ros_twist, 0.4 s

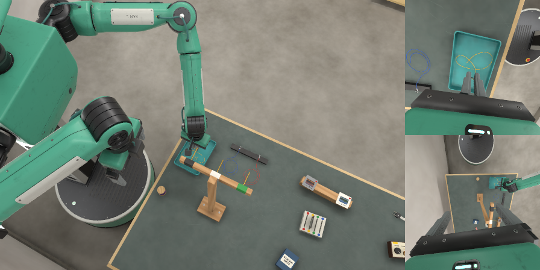R 524 -158 645, 0 0 -100, 0 100 0, 110. L 574 116 64, -1 -6 -100, -99 17 0, 8. Camera 779 -351 1420, -13 36 -92, 95 30 -2

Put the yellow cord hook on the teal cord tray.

right_twist: {linear: {x: 0.000, y: 0.001, z: 0.000}, angular: {x: 0.00, y: 0.00, z: 0.00}}
right_gripper: {position: 0.110}
left_twist: {linear: {x: 0.001, y: 0.009, z: -0.089}, angular: {x: 0.02, y: 0.01, z: 0.02}}
left_gripper: {position: 0.007}
